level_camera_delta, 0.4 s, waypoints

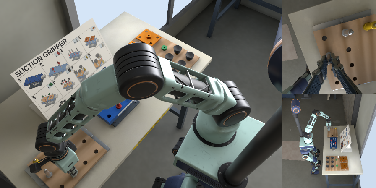R -252 926 304, 0 100 0, -78 0 63, 12. Base. Camera 1794, 0 82 57, 100 0 0

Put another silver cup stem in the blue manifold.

R502450508500500500488 B500500500
